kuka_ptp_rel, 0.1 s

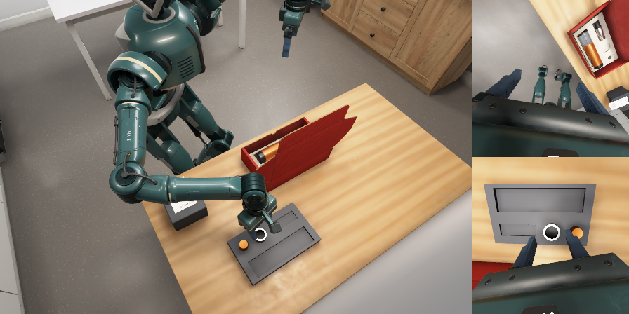R joints 76 67 -78 88 -104 81 -132, 512 -435 895, 18 -9 -98, -44 -90 0, 56. L joints 125 31 -98 92 -59 99 -118, 433 118 1145, 0 0 -100, 0 -100 0, 110. Torso joints 363. Base. Camera 547 -737 1730, -19 52 -83, 94 33 -1

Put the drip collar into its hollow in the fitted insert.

R: PTP_REL {A1 -0.16, A2 -0.09, A3 -0.07, A4 -0.12, A5 -0.07, A6 -0.22, A7 0.02}
